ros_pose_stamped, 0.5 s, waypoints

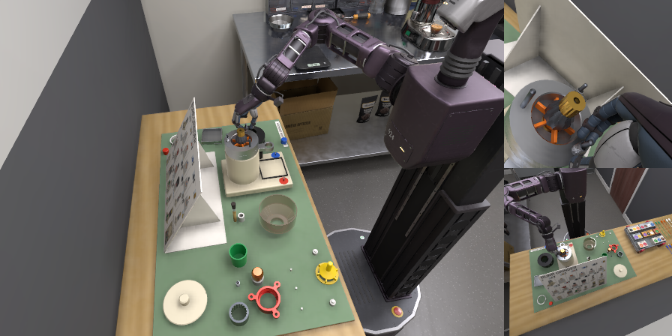R 494 -253 1018, 0 0 -100, 100 0 0, 19, tips 12 23 105, 20 55 106, 6 55 105, -8 33 56, -18 33 50. Base. Camera 595 539 1665, -10 -68 -73, -99 17 -2
pose: {position: {x: 0.4939, y: -0.2532, z: 1.0178}, orientation: {x: 0.706, y: 0.708, z: 0.000, w: 0.001}}
gripper: {position: 0.0191}
thumb: {thumb_x: 0.0124, thumb_y: 0.0232, thumb_z: 0.1046}
index: {index_x: 0.0196, index_y: 0.0552, index_z: 0.1055}
middle: {middle_x: 0.0058, middle_y: 0.0547, middle_z: 0.1048}
ring: {ring_x: -0.0079, ring_y: 0.0334, ring_z: 0.0556}
little: {little_x: -0.0179, little_y: 0.0329, little_z: 0.0500}
base: {forward: 0.0000, left: 0.0000, turn_left: 0.000}

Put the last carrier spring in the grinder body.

pose: {position: {x: 0.4933, y: -0.2530, z: 1.0495}, orientation: {x: 0.706, y: 0.708, z: 0.000, w: 0.001}}
thumb: {thumb_x: 0.0128, thumb_y: 0.0230, thumb_z: 0.1043}
index: {index_x: 0.0196, index_y: 0.0550, index_z: 0.1055}
middle: {middle_x: 0.0058, middle_y: 0.0551, middle_z: 0.1046}
ring: {ring_x: -0.0080, ring_y: 0.0334, ring_z: 0.0557}
little: {little_x: -0.0173, little_y: 0.0326, little_z: 0.0500}
base: {forward: -0.0001, left: 0.0001, turn_left: 0.000}
